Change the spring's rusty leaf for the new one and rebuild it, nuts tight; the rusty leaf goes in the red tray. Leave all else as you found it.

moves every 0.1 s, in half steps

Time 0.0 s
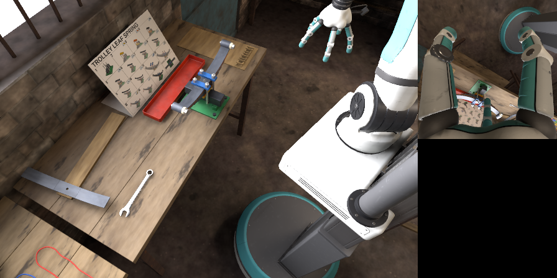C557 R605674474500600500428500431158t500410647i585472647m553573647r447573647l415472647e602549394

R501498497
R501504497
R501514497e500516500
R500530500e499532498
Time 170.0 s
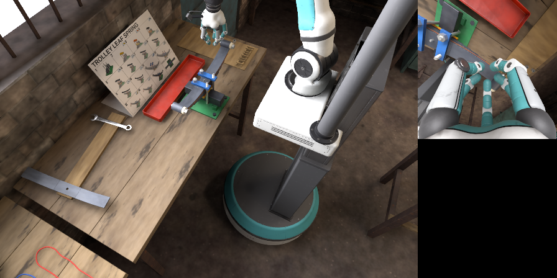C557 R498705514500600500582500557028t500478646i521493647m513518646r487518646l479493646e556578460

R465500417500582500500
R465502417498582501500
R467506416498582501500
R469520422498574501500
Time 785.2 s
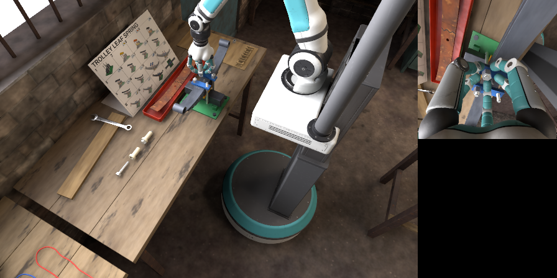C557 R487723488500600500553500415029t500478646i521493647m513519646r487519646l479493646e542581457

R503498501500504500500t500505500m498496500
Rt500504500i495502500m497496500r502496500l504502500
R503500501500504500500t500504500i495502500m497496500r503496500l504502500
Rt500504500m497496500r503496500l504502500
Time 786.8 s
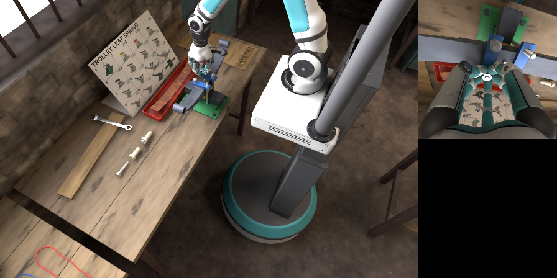C557 R487724488500600500404500473014t500486645i513496645m509512645r492513645l485496645e542581457

R503496503500602500500
R504496505500604500500
R504498505500604500500
R506498504500602500500
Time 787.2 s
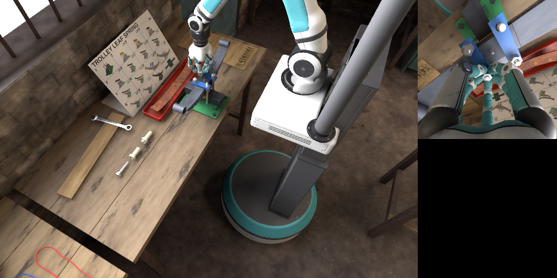C557 R487724488500600499413500549014t500485645i514496645m509512645r492513645l486496645e542581457

R506496504500602500500r504489494l511501494
R505498502502604499500
R505498502502604499500
R507498502500602500500
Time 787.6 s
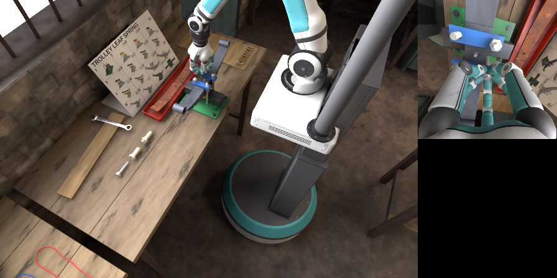C557 R487724488500600500473500596014t500485645i514495646m509511645r492512645l486495645e542581457

R507498502500602500500
R507498502500604500500
R507498502500604500500
R507498502500602500500t500509495i487505492r505491495
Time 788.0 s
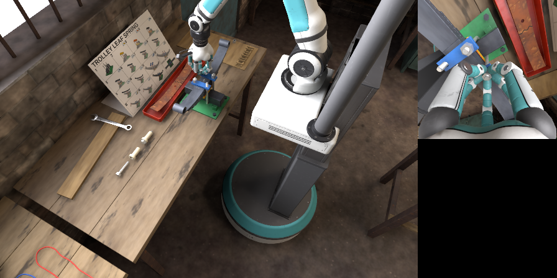C557 R487724488500600500549500587013t500485646i514495646m509511645r491511645l486495645e542581457

R507498502500602500500
R506498500500604500500
R506498500500604500500
R506498500499602498500
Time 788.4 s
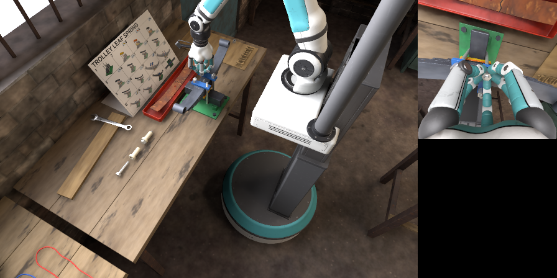C557 R487724488500600500596500526013t500485646i514496645m509511645r491511645l486494645e542581457

R504498501499596498500
R504498501500588500500m493491493r506492494l511503493
R504498501500560500500
R504498501500526500500
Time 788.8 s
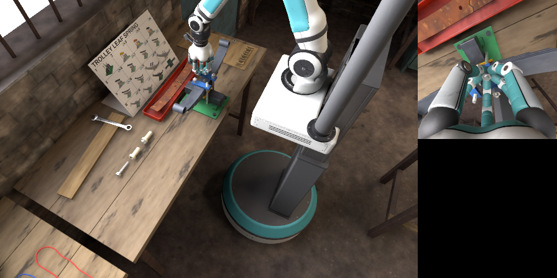C557 R487724488500600500596500473013t500485646i513496645m508511645r491512645l485494645e542581457

hold
hold
R504496501500498500500t500507496i491503495m496494496r505495496l509502496
R504496501500496500500t500502499i497501499m499498499r502498499l503501499
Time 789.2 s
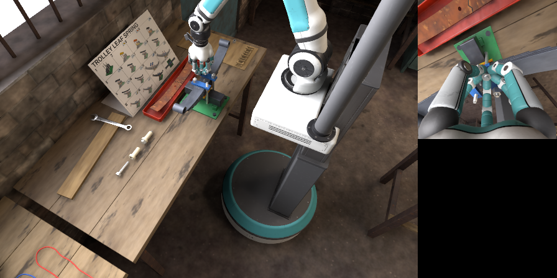C557 R487724488500600500596500473014t500485646i513496645m508511645r490512645l485494645e542581457

Rt500499500i501500500m500501500r500501500l499500500
R504498501500496500500
Rt500499499i501500499m500501499r500501499l499500499
R502498499500490500500m501501499r499501499
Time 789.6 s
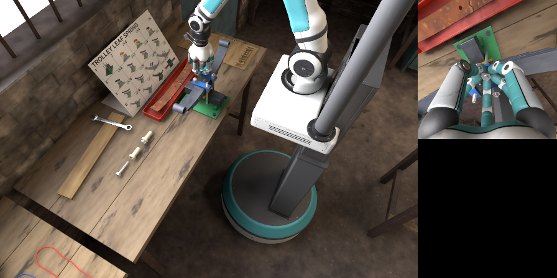C557 R487724488500600500597500476017t500482646i515495645m509513645r490513645l483494645e542581457

R502498499500454500500t500497500i503499500m502503500r498503500l497499500
R503498501500416500500t500496500i504499500m503503500
R503498501500400500500t500497500
R503498501498398501500i504499501m502503501r499502501
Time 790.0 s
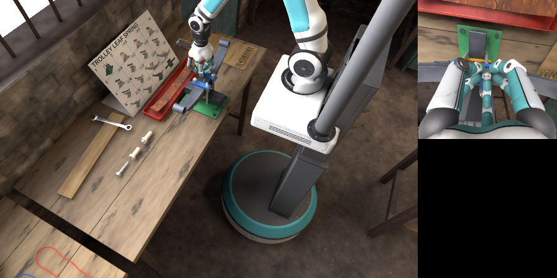C557 R487724488500600500593500537024t500479645i519494645m511515645r488516645l481493646e542581457

R503498501498396501500t500499501i503499501m502503502r499502501l498500501
R503498501500396500500t500498501r499502501
R502498499500396500500r499502501l498500501
R502500499500396500500
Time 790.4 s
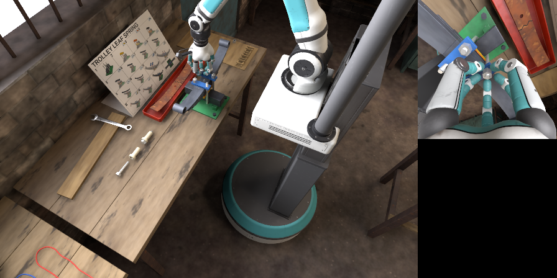C557 R487724488500600500539500592029t500477646i521494646m513518646r487518646l479493646e542581457

R503500501500398500500i501499500m501501500
R503498501500398500500
R503498501498396501500
R502498499498396501500
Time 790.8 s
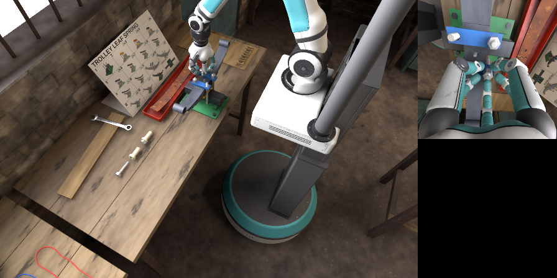C557 R487724488500600500462500593030t500477646i522493646m514519646r487518647l479493647e542581457

R502498499500398500500
R503498501501398502500
R503498501500396500500
R503498501500396500500
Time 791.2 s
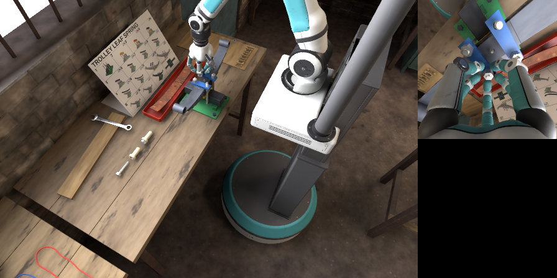C557 R487724488500600500408500538030t500477646i522493646m514519646r487518647l479493647e542581457

R502500499500396500500
R504500499500398500500
R502498499500398500500
R503498501500396500500
